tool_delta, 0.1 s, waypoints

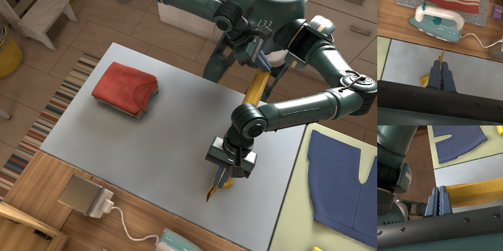R 257 698 478, 66 69 -30, -41 0 -91, 2. L 96 704 122, -22 85 -48, -91 1 42, 4. Base. Camera 978, 2 93 37, 100 -2 0

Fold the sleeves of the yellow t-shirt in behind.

R440499495500498500498 L478545533500500500499 B500500500
